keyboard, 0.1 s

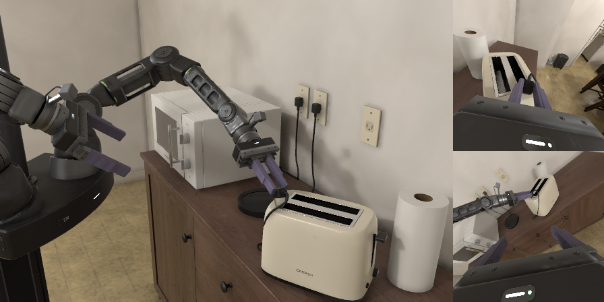R -231 339 889, 69 60 41, 25 33 -91, 110. L 124 476 997, 42 47 -78, -88 0 -48, 25. Camera 708, 0 36 93, 100 1 0

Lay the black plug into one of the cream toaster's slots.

L> a14 r1 w6 i1 q1 j1 x25
